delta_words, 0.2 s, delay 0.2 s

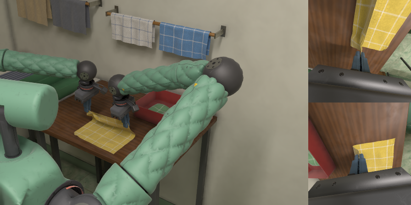R -107 820 1291, 11 98 17, -54 20 -82, 2. L -294 816 1412, -8 99 15, -55 8 -83, 2. Camera 903, 1 48 88, 100 -2 0

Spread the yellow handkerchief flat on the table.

R left 19 down 12 near 35 tipaway 9 tipright 7 open 1 L left 19 down 11 near 37 tipaway 6 cw 1 tipright 2 open 1
